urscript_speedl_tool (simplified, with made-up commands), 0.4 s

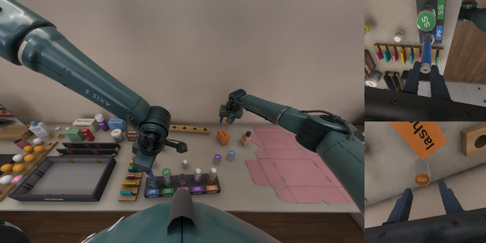R 263 481 549, 6 95 30, -98 0 20, 48. L -119 378 209, -29 95 7, -20 1 -98, 19. Base. Head 0 41. Camera 1407, 0 66 75, 100 0 0

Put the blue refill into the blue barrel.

right: speedl(in_tool([0.037, -0.007, 0.088, 0.00, 0.00, 0.00]), a=5)
right: rq_move(144)
left: speedl(in_tool([0.001, -0.003, 0.014, -0.05, 0.01, 0.02]), a=5)
left: rq_move(219)
set_base([0.000, 0.000, 0.000])
set_head([0.00, 0.00])
